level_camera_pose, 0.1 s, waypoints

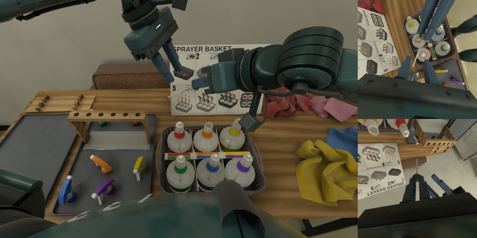R 49 232 320, -54 59 60, -82 -22 -52, 9. L -14 227 359, 41 91 -2, -48 20 -85, 31. Base. Head 15 48. Camera 1376, 0 74 67, 100 0 0
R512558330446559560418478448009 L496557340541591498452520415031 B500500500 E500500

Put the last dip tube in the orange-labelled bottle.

R513556331451567556416480450007 L490564345536593511484518403036 E501500
